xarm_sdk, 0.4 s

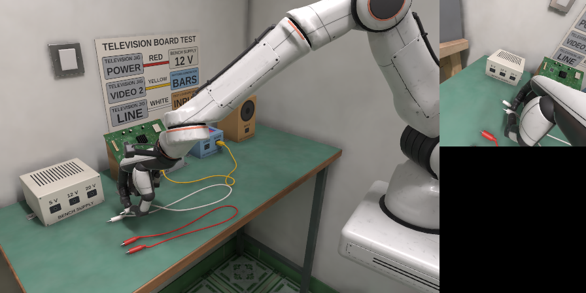R 617 431 42, 5 26 -97, 98 -18 0, 0, tips 24 52 154, 26 78 157, 9 64 90, -14 60 81, -31 59 73. Base. Camera 45 789 508, 57 -71 -41, -78 -63 0
arm.set_servo_cartesian([616.9, 431.5, 42.2, -179.9, -15.2, 79.7])
arm.set_gripper_position(0)
arm.move_thumb(24.4, 51.5, 154.4)
arm.move_index(26.4, 78.4, 156.5)
arm.move_middle(9.4, 64.0, 90.5)
arm.move_ring(-13.9, 60.1, 80.7)
arm.move_little(-30.9, 58.8, 73.3)
base.move(0.0, 0.0, 0.0)

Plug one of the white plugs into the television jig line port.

arm.set_servo_cartesian([634.7, 377.4, 47.0, -179.7, -15.4, 62.8])
arm.move_thumb(25.1, 54.9, 153.4)
arm.move_index(27.1, 75.0, 154.9)
arm.move_middle(9.4, 64.1, 90.5)
arm.move_ring(-14.1, 59.6, 80.8)
arm.move_little(-30.4, 58.8, 73.2)
